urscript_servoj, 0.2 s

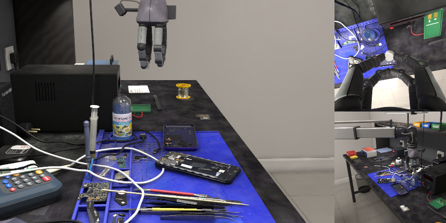R joints -48 246 233 0 -90 59, 697 709 955, 0 0 -100, 98 -21 0, 14, tips 19 -16 144, 18 14 143, -18 5 140, -18 -5 140. Torso joints 871. Camera -198 742 1087, 96 -7 -27, -7 -100 1
servoj([-0.8304, 0.246, 0.233, 0.0035, -1.5675, 1.0369])
rq_move(227)
set_thumb([0.019, -0.016, 0.144])
set_index([0.018, 0.014, 0.143])
set_middle([-0.018, 0.005, 0.140])
set_ring([-0.018, -0.005, 0.140])
set_torso([0.871])

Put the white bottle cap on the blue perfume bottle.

servoj([-0.8764, 0.246, 0.233, 0.0064, -1.5760, 1.0911])
rq_move(255)
set_thumb([0.018, 0.010, 0.131])
set_index([0.018, -0.023, 0.120])
set_middle([-0.018, -0.020, 0.123])
set_ring([-0.018, 0.020, 0.123])
